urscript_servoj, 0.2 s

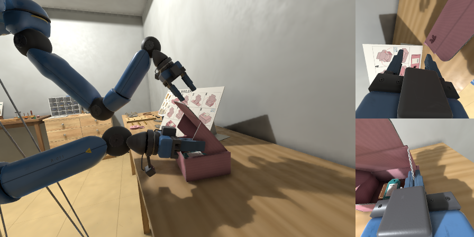R joints -9 -5 108 -19 -26 18, 615 -164 103, 98 1 -21, 1 -100 2, 6. L joints -18 36 105 -5 -106 -63, 654 51 248, 57 -10 -82, -81 -24 -53, 59. Torso joints 617. Base. Camera 458 -575 264, 23 96 -18, 97 -24 -7
servoj([-0.1547, -0.0948, 1.8819, -0.3321, -0.4468, 0.3162]) # right
rq_move(238) # right
servoj([-0.3100, 0.6212, 1.8379, -0.0836, -1.8500, -1.1015]) # left
rq_move(95) # left
set_torso([0.617])
set_base([0.000, 0.000, 0.0000])

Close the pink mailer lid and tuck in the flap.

servoj([-0.1538, -0.0927, 1.8766, -0.3229, -0.4511, 0.3058]) # right
rq_move(255) # right
servoj([-0.4177, 0.6970, 1.7121, -0.1659, -1.8715, -1.1331]) # left
rq_move(84) # left
set_base([0.000, 0.000, 0.0001])
